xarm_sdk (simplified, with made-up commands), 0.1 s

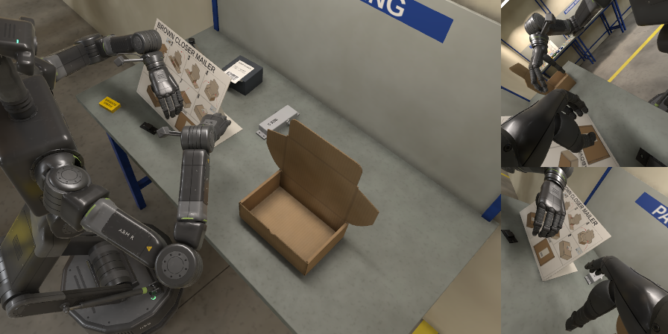R 433 -169 183, 14 15 -98, 66 72 21, 96, tips 15 -12 123, 21 106 124, 4 106 125, -12 107 121, -28 105 102. L 379 54 143, -1 -14 -99, 8 99 -14, 41, tips 15 -19 124, 21 -74 125, 4 -75 125, -13 -75 121, -27 -77 109. Base. Camera 115 -906 1107, 32 51 -80, 85 -52 0
right.set_servo_cartesian([433.4, -169.2, 182.9, 167.9, 0.2, 137.7])
right.set_gripper_position(850)
right.move_thumb(15.5, -11.8, 123.2)
right.move_index(21.3, 105.8, 124.2)
right.move_middle(3.7, 106.4, 125.5)
right.move_ring(-12.4, 107.1, 121.3)
right.move_little(-28.3, 105.0, 101.9)
left.set_servo_cartesian([379.0, 53.9, 143.0, -171.9, 0.1, 175.5])
left.set_gripper_position(359)
left.move_thumb(15.1, -19.1, 124.2)
left.move_index(20.6, -74.4, 125.4)
left.move_middle(4.5, -74.8, 125.4)
left.move_ring(-12.7, -75.3, 121.4)
left.move_little(-27.2, -77.2, 109.4)
base.move(0.0, 0.0, 0.0)

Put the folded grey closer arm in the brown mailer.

right.set_servo_cartesian([434.4, -169.2, 182.5, 167.9, 0.1, 137.7])
right.move_thumb(15.4, -11.9, 123.4)
right.move_index(21.2, 105.7, 124.2)
right.move_middle(3.7, 106.2, 125.5)
right.move_ring(-12.3, 106.8, 121.3)
right.move_little(-28.3, 105.0, 102.0)
left.set_servo_cartesian([379.9, 53.9, 142.6, -171.9, 0.1, 175.5])
left.move_thumb(15.0, -18.3, 124.0)
left.move_middle(4.5, -75.5, 125.6)
left.move_ring(-12.7, -75.7, 121.3)
left.move_little(-27.1, -77.2, 109.4)
base.move(0.7, 29.9, -0.4)
